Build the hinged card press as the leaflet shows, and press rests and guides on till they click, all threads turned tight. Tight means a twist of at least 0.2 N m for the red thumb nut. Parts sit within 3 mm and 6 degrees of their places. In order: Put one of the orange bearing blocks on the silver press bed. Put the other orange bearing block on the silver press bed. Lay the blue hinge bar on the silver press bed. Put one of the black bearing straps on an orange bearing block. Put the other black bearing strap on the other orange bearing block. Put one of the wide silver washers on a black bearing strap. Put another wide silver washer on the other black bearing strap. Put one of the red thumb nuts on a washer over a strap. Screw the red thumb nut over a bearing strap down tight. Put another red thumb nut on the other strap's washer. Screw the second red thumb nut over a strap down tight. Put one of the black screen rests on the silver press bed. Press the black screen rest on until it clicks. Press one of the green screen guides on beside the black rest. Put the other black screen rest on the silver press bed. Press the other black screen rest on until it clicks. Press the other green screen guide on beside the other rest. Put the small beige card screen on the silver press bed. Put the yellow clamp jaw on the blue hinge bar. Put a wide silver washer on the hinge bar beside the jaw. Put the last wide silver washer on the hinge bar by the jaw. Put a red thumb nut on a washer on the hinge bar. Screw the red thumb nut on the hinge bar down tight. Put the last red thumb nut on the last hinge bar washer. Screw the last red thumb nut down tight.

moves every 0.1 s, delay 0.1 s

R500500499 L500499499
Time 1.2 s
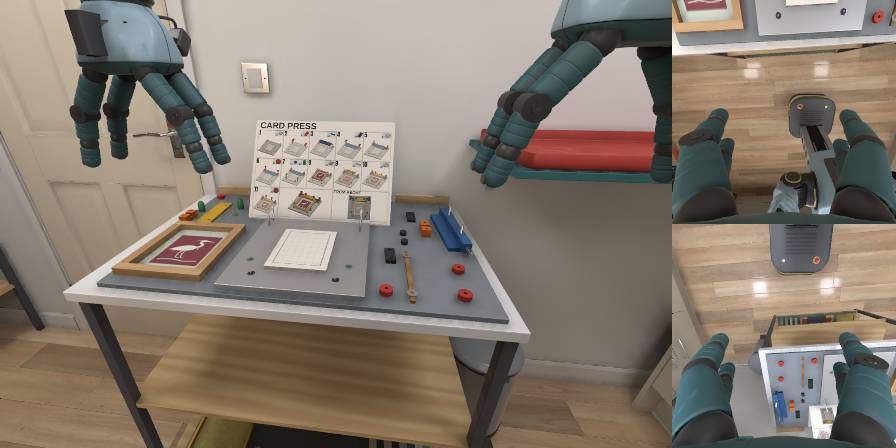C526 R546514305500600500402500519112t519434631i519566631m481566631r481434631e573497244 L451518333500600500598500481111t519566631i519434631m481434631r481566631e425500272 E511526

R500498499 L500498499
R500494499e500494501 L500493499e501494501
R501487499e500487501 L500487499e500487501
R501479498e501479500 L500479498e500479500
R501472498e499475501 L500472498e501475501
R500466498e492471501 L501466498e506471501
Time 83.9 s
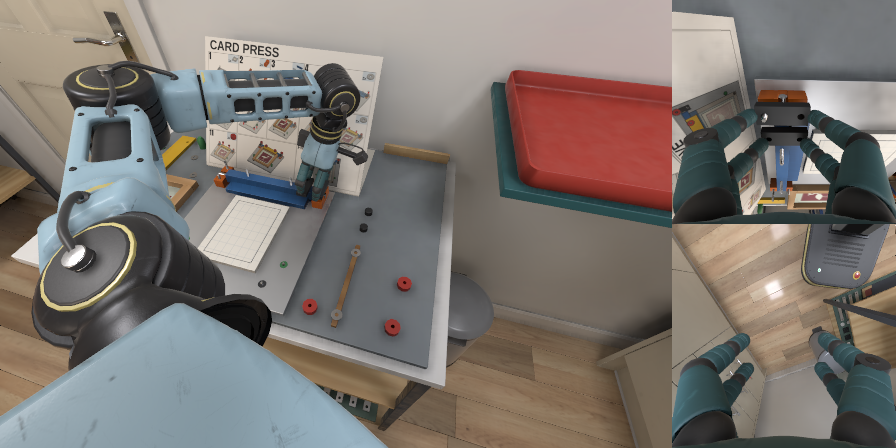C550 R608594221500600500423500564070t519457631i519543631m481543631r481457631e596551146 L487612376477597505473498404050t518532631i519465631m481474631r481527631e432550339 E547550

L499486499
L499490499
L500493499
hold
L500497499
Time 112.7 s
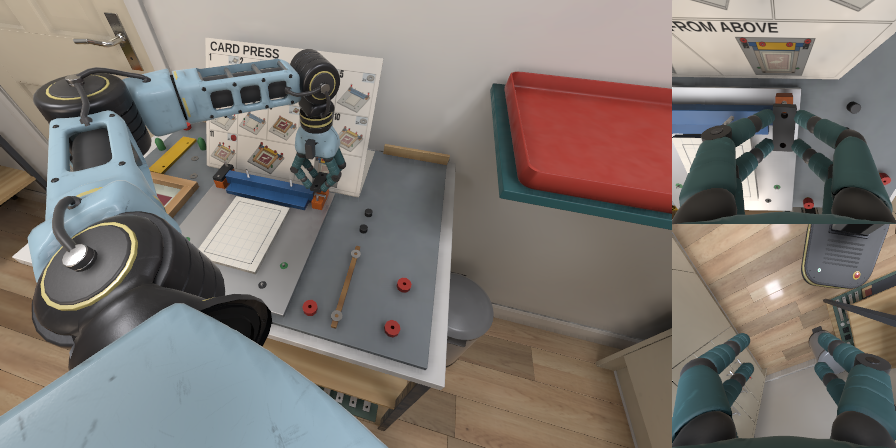C550 R608595221500600500423500564070t519457631i519543631m481543631r481457631e596551146 L491610375499600500596501473018t518518630i519483630m481481630r481516629e426551336 E547550

L499514499
L499517499
L499518500
L500514500
hold
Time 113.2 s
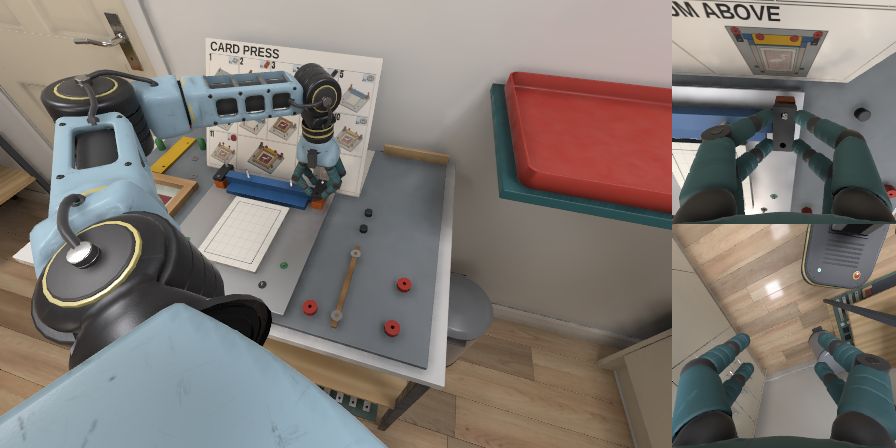C550 R608595221500600500423500564070t519457631i519543631m481543631r481457631e596551146 L491616375498600499597502475018t518518630i519483630m481481630r481516629e427552336 E547550

L499504499
hold
hold
hold
L499498499t500495499i500508498m500507498r500492498
L499496500t500501500i500501500m500501500r500501500
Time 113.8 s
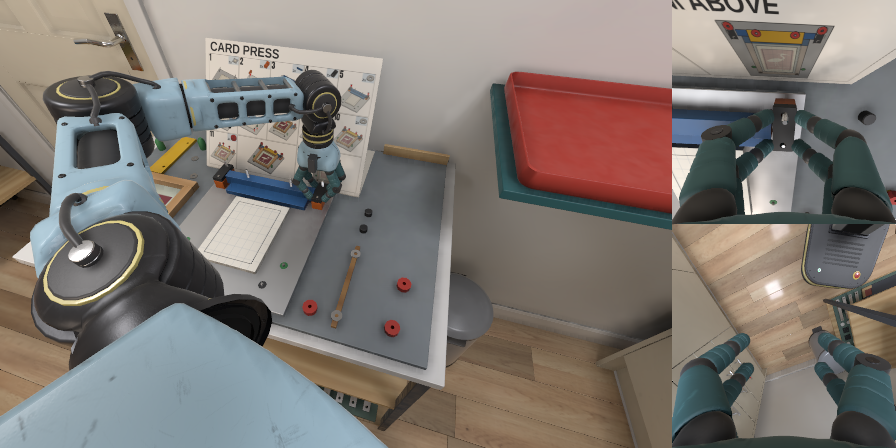C550 R608595221500600500423500564070t519457631i519543631m481543631r481457631e596551146 L491618375498600500597502475018t518518630i519483630m481481630r481516629e427552336 E547550

L499494500t500502500i500498500m500498500r500502500
L500491499t500504500i500496500m500496500r500504500
L502485495t500510500i500488500m500489500r500511500
L505479491t500518501i500482501m500483501r500518501
L511476482t500514501
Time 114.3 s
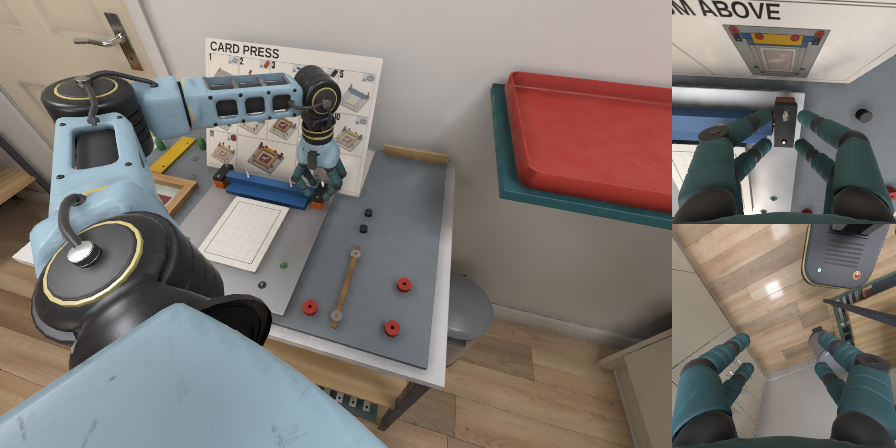C550 R608595221500600500423500564070t519457631i519543631m481543631r481457631e596551146 L491616375498600500597502475029t518523630i519478630m481477630r481522630e427552336 E547550

L516476474
L517481472i500495500r500505500
L514487476
L509492484
Lt500501500
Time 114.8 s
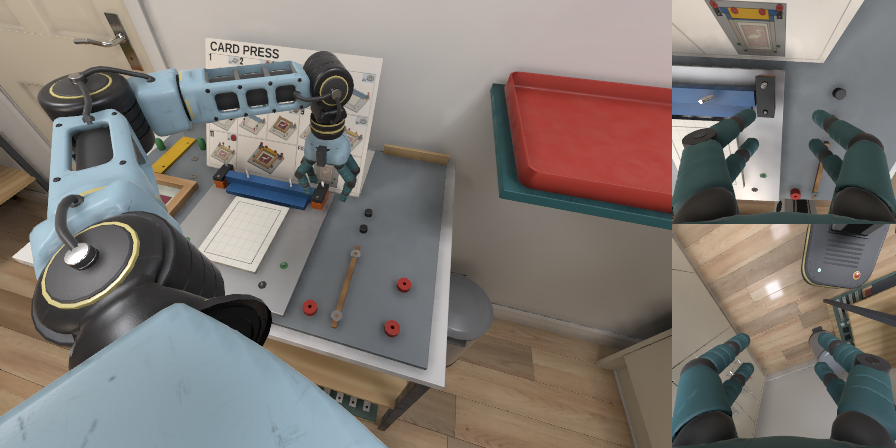C550 R608595221500600500423500564070t519457631i519543631m481543631r481457631e596551146 L497608367498600500597502475058t518537631i519463631m481463631r481537631e427551336 E547550

hold
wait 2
Lm500499500
Lt500504501i500496501m500495501r500505501
Lt500513502i500486502m500486502r500514502
Lt500522501i500478501m500478501r500522501
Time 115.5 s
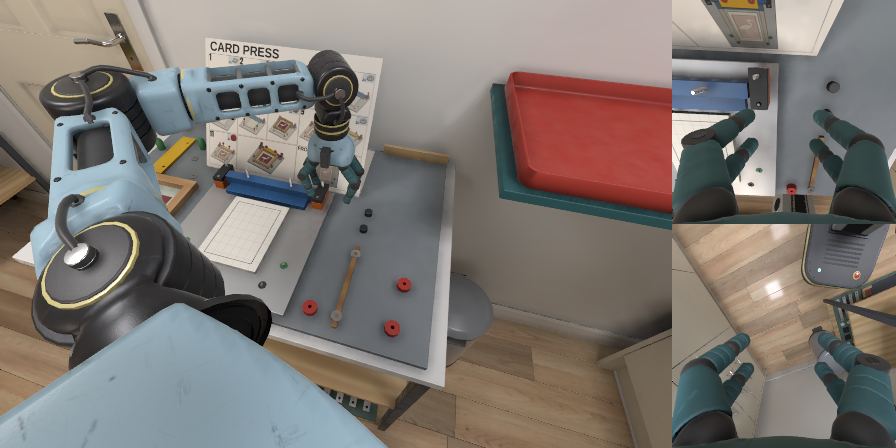C550 R608595221500600500423500564070t519457631i519543631m481543631r481457631e596551146 L498607365498600500597502475061t518539631i519461631m481462632r481538631e428550336 E547550

Lt501523499i500477499m500477499r500523499
Li500483498m500483498
hold
Lt500502499i500496499r500504499
Lr500502500
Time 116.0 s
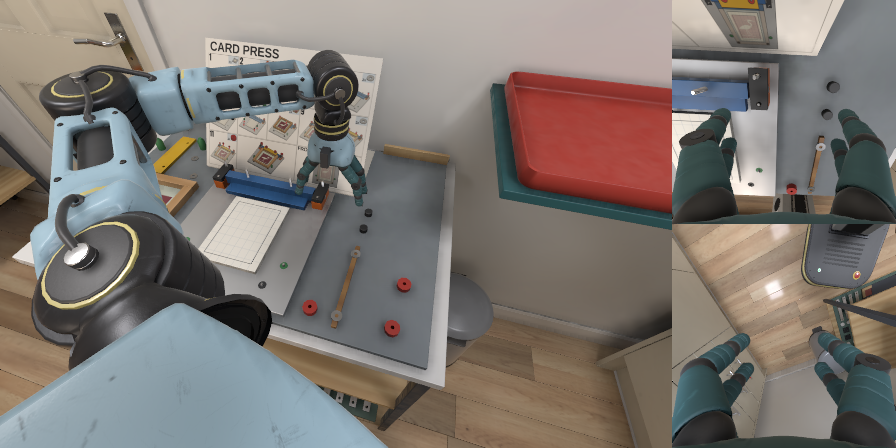C550 R608595221500600500423500564070t519457631i519543631m481543631r481457631e596551146 L498607365498600500597502475111t519565631i519435631m481435632r481564631e428550336 E547550

L501500498t500494500i500506500m500506500r500494500
L505503491500502500500t500488500i500512500m500512500r500488500
L511507482500505499500t500488500i500511500r500488500
L518512470500509499500t500489500i500511500m500510500r500489500
L525517460500511499500t500489499i500511500m500510500r500489500
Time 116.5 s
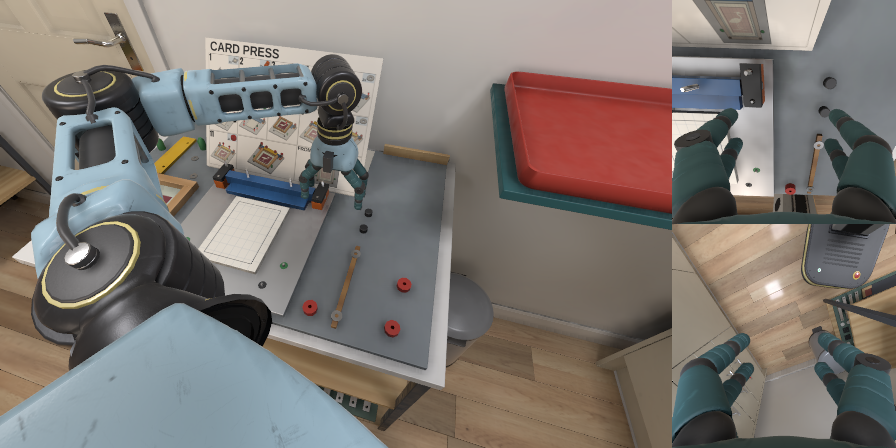C550 R608595221500600500423500564070t519457631i519543631m481543631r481457631e596551146 L500608362498600500596501472092t519553631i519445632m481445632r481554631e428551337 E547550

L529523454500513499500t500489494i500511498m500510499r500489496
L530527453500513499500t500488487i500510492m500510494r500489490
L524530460500511499500t500484483i500513486m500511488r500485484
L517529471499508499500t500486486i500515483m500516482r500485484
L510525483t500490490i500513486m500514485r500488487
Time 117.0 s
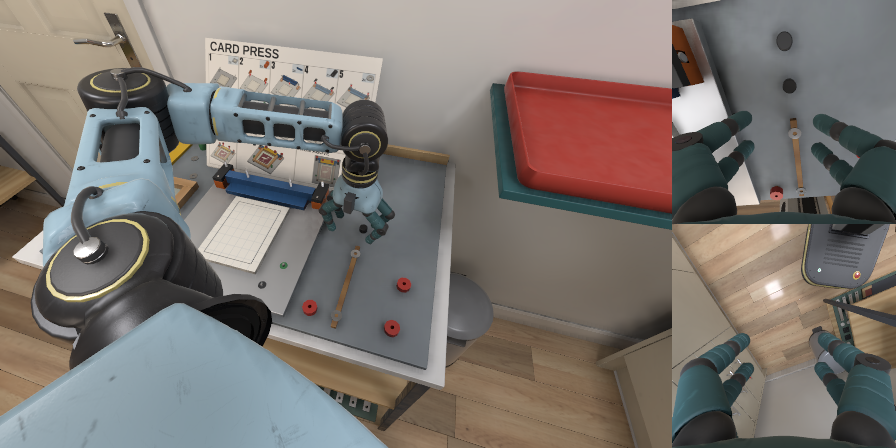C550 R608595221500600500423500564070t519457631i519543631m481543631r481457631e595551146 L511619345499600500590501456048t518530614i519465620m481464622r481533618e436552341 E547550

L504519492t500493495i500509490m500511489r500491492
L501513496t500498498i500507494m500508493r500497497
L500508499t500498499i500502497m500502497r500498498
L499505499i500503498m500502497r500498498
L499503500t500498499m500502499
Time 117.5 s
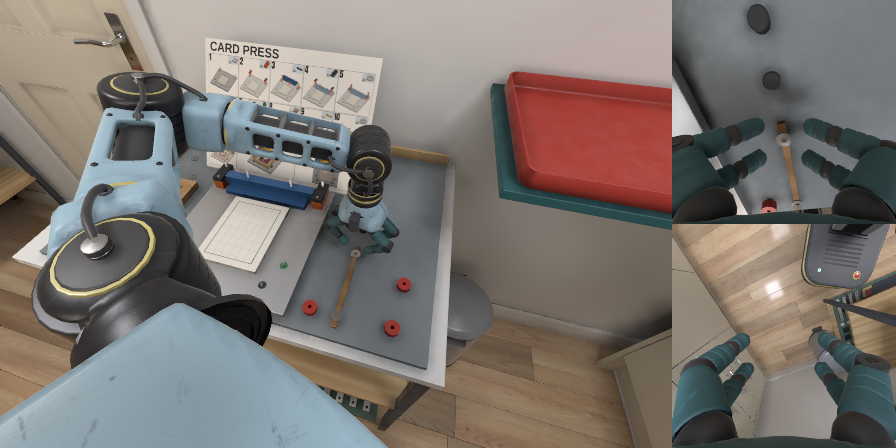C550 R608595221500600500423500564070t519457631i519543631m481543631r481457631e596551146 L512625343499600500589500455032t519524609i519475610m481475610r481525610e438553342 E547550

L499502499t500494497i500509496m500509496r500492496
Lt499500500i500501500m500501500r500499500
Lt500502501
hold
hold
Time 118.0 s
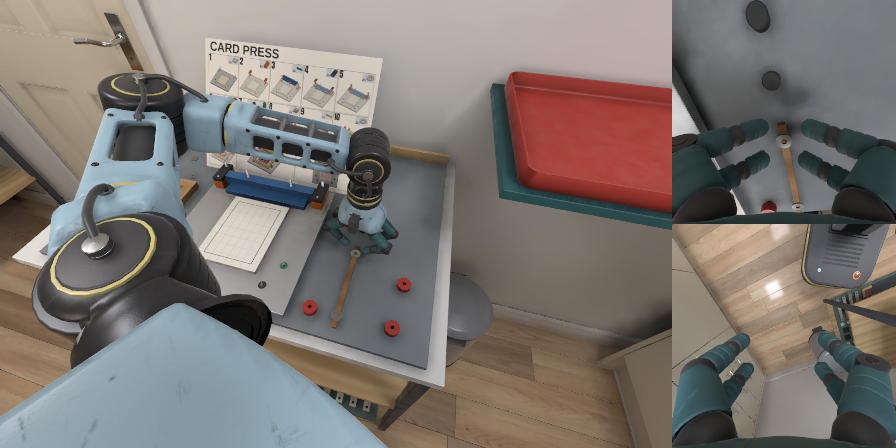C550 R608595221500600500423500564070t519457631i519543631m481543631r481457631e595551146 L512625342500600500589500455028t518523609i519478609m481478609r481522609e438553342 E547550

hold
L500506500501500499500
L500513500
L500516500
L500514500
L500509500
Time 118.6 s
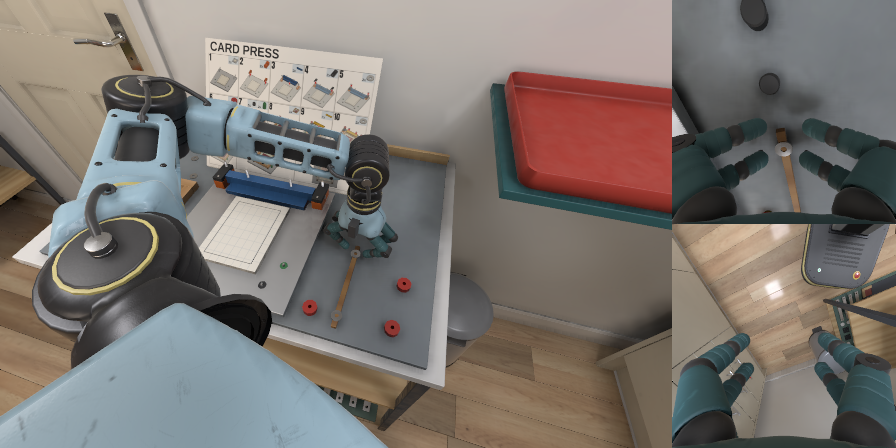C550 R608595221500600500423500564070t519457631i519543631m481543631r481457631e596551146 L512630343500600500589500455029t519523609i519477609m481477609r481523609e438554342 E547550

hold
hold
L499500499
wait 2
Lt500495500i500505500m500505500r500495500
hold
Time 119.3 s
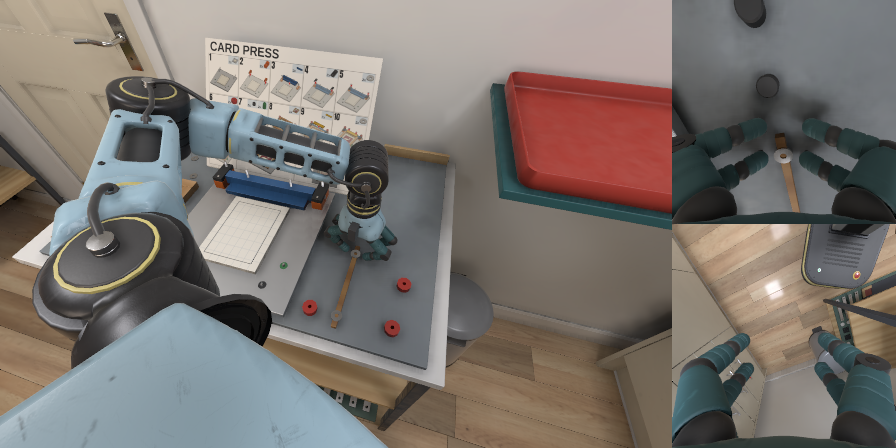C550 R608595221500600500423500564070t519457631i519543631m481543631r481457631e595551146 L513631343500600500589500455029t519523609i519478609m481477609r481523609e439555342 E547550

Lt500495500i500505500m500505500r500495500
Lt500495500i500505500m500505500r500495500
Lt500495500i500505500m500505500r500495500
Lt500495500i500505500m500505500r500495500
Lt500495500i500505500m500505500r500495500
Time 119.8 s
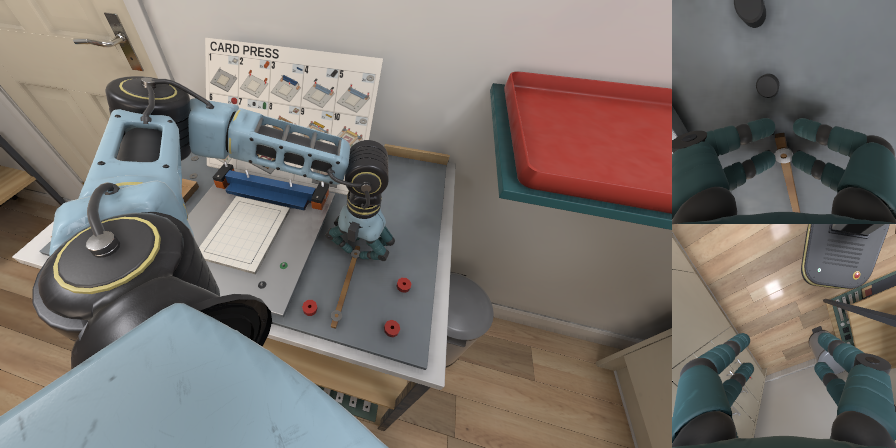C550 R608595221500600500423500564070t519457631i519543631m481543631r481457631e595551146 L512631343500600500589500455013t519515609i519485609m481485609r481515609e439555342 E547550

Lt500495500i500505500m500499500r500500499
Lt500495500i500505500m500499500r500501500
Lt500495500i500505500
Lt500495500i500505500
Lt500500499i500500499m500501499r500499499
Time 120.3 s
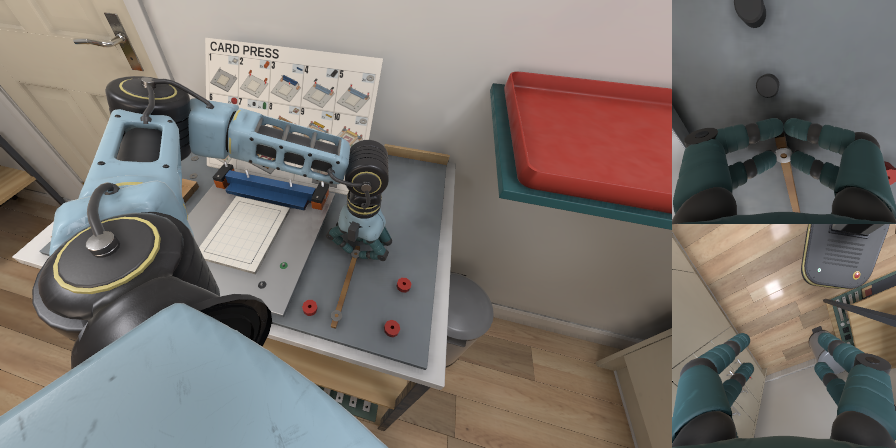C550 R608595221500600500423500564070t519457631i519543631m481543631r481457631e595551146 L513631343500600500589500455000t519506609i519493609m481485609r481514609e439555342 E547550

Lt500499498i500502498m500504498r500496498
Lt500500498i500501498m500503498r500497498
Lt500499499i500503498m500504498r500496498
Li500501499m500501500r500499500
hold
